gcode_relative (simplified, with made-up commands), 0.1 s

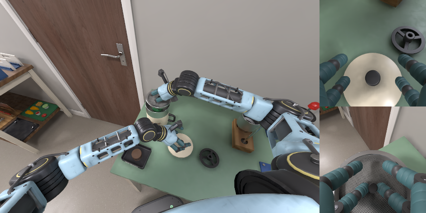R 556 -163 203, 64 28 -72, 40 -92 0, 26, tips 18 -21 131, 19 21 131, -19 13 132, -19 -12 131. L 352 -213 90, -4 -73 -69, -100 6 0, 68, tips 19 42 131, 19 -42 131, -19 -42 131, -19 42 131. Base. Head -19 49. Camera 128 -26 636, 62 -21 -76, -32 -95 0

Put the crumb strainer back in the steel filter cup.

T1 G91 G1 X0.0 Y0.0 Z0.0 A0.0 B0.0 C0.0 S26.5
T2 G91 G1 X0.0 Y0.0 Z0.0 A0.0 B0.0 C0.0 S68.6
